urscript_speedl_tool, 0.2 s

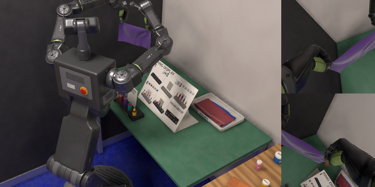R 57 891 1924, -9 99 6, 51 0 86, 0, tips 16 40 124, 21 54 124, 5 49 121, -12 55 122, -27 57 109. L -112 891 2039, -2 100 1, -60 0 -80, 0, tips 15 -39 124, 22 -53 124, 4 -50 121, -13 -55 122, -27 -57 109. Base. Camera 1347, 0 59 81, 100 -1 0

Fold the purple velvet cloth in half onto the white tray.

speedl(in_tool([0.008, -0.003, 0.000, 0.00, -0.02, -0.04]), a=5) # right
rq_move(255) # right
set_thumb([0.000, 0.000, 0.000]) # right
set_index([0.000, 0.000, 0.000]) # right
set_middle([0.000, 0.000, 0.000]) # right
set_ring([0.000, 0.000, 0.000]) # right
set_little([0.000, 0.000, 0.000]) # right
speedl(in_tool([-0.007, 0.003, 0.001, 0.01, 0.01, 0.00]), a=5) # left
rq_move(255) # left
set_thumb([0.000, 0.000, 0.000]) # left
set_index([0.000, 0.000, 0.000]) # left
set_middle([0.000, 0.000, 0.000]) # left
set_ring([0.000, 0.000, 0.000]) # left
set_little([0.000, 0.000, 0.000]) # left
set_base([0.049, -0.100, -0.19])
